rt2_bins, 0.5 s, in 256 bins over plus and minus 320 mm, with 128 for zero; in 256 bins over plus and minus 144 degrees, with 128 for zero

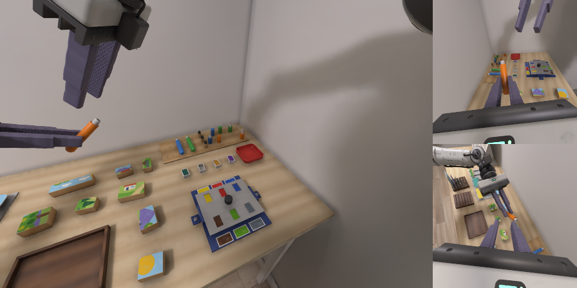R 461 147 1173, 20 60 -77, 95 -31 0, 34. L 505 234 1060, 34 -83 -44, -93 -38 1, 18. Base. Head -12 38. Camera 154 -18 1271, 77 -16 -62, -21 -98 0

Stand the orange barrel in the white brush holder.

0 127 151 125 132 127 141 188 112 147 144 120 125 109 228 128 128 128 128 128
